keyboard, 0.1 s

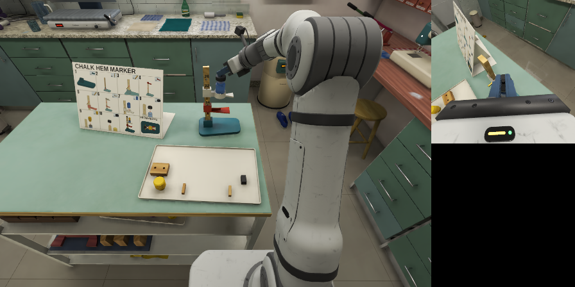R 23 382 730, -63 63 46, 62 5 79, 9. Base. Camera 667, 0 73 68, 100 0 0

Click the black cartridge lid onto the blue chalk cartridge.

> f4 x8
